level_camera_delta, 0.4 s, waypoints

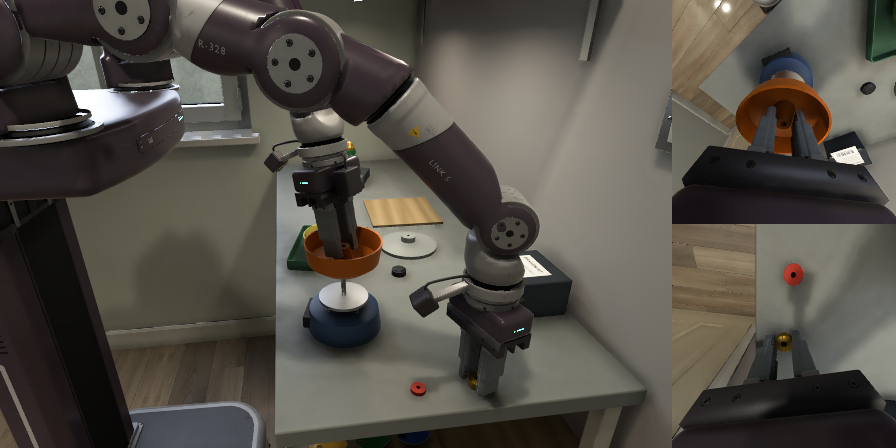R 177 421 439, -1 100 -1, -41 0 91, 23. L 0 291 571, 15 98 -12, 64 0 77, 25. Base. Camera 437, -1 41 91, 100 2 0

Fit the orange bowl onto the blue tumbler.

R500500500500500500477 L500538501500500500476
